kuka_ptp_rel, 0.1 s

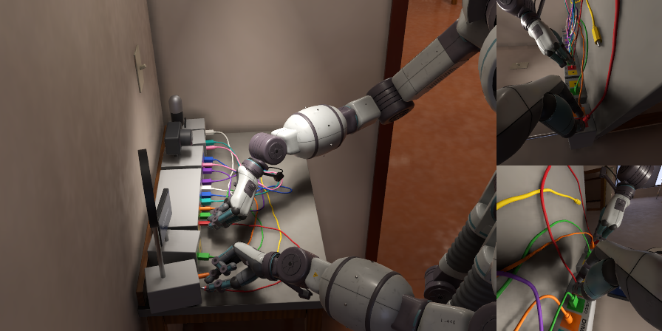R joints 39 21 -52 87 53 -35 -87, 716 93 43, 77 17 -62, -25 97 -5, 0, tips 23 46 153, 25 68 155, 9 54 89. L joints 11 46 -29 103 -6 -17 -15, 658 315 45, 80 33 -50, -44 89 -11, 0, tips 19 -43 153, 24 -70 155, 9 -56 79. Torso joints 563. Base. Camera 327 1274 1084, 19 -80 -57, -98 -21 -4

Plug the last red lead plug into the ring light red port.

R: PTP_REL {A1 0.00, A2 0.02, A3 0.01, A4 0.05, A5 -0.01, A6 -0.01, A7 0.02}
L: GRIP(1.9)
L: SET_thumb({thumb_x 0.3, thumb_y 1.6, thumb_z 0.0})
L: SET_index({index_x -1.0, index_y -2.4, index_z 0.2})
L: SET_middle({middle_x 0.0, middle_y 0.0, middle_z 2.1})
